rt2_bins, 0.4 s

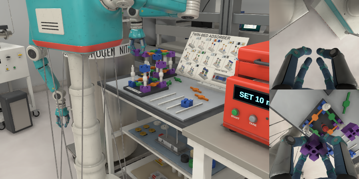R 296 -125 1079, 1 0 -100, -28 -96 0, 34, tips 0 -24 122, 23 0 122, 0 23 122, -24 0 122. L 82 341 592, 0 0 -100, 0 -100 0, 20, tips 0 17 123, 17 0 123, 0 -17 123, -17 0 123. Base. Camera -755 -1005 1361, 71 62 -34, 64 -76 -4

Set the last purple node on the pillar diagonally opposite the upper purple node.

0 121 148 95 129 127 133 217 128 128 128 128 128 128 128 128 128 128 128 128 128 128 128 128 128 128 215 128 128 128 128 128 128 128 128 128 128 128 128 128 128 128
